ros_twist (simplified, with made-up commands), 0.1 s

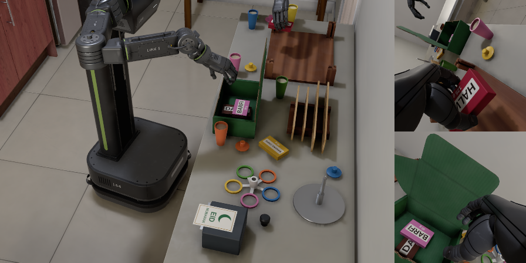R 551 -271 216, 7 22 -97, 97 19 11, 48, tips 13 9 105, 18 70 106, 4 70 105, -10 70 102, -23 69 93. L 604 250 145, 29 -1 -96, 0 100 -1, 49, tips 13 -9 105, 18 -71 106, 3 -71 105, -11 -71 102, -23 -67 91. Base. Camera 1028 -1580 1257, -29 67 -68, 92 40 0

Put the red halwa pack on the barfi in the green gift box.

right_twist: {linear: {x: 0.000, y: 0.000, z: 0.000}, angular: {x: 0.00, y: 0.00, z: 0.00}}
right_gripper: {position: 0.049}
right_thumb: {thumb_x: 0.000, thumb_y: 0.000, thumb_z: 0.000}
right_index: {index_x: 0.000, index_y: 0.000, index_z: 0.000}
right_middle: {middle_x: 0.000, middle_y: 0.000, middle_z: 0.000}
right_ring: {ring_x: 0.000, ring_y: 0.000, ring_z: 0.000}
right_little: {little_x: 0.000, little_y: 0.000, little_z: 0.000}
left_twist: {linear: {x: 0.000, y: 0.000, z: 0.000}, angular: {x: 0.00, y: 0.00, z: 0.00}}
left_gripper: {position: 0.035}
left_thumb: {thumb_x: 0.000, thumb_y: 0.000, thumb_z: 0.000}
left_index: {index_x: 0.000, index_y: 0.000, index_z: 0.000}
left_middle: {middle_x: 0.000, middle_y: 0.000, middle_z: 0.000}
left_ring: {ring_x: 0.000, ring_y: 0.000, ring_z: 0.000}
left_little: {little_x: 0.000, little_y: 0.000, little_z: 0.000}
cmd_vel: {linear: {x: -0.009, y: -0.302}, angular: {z: 0.23}}
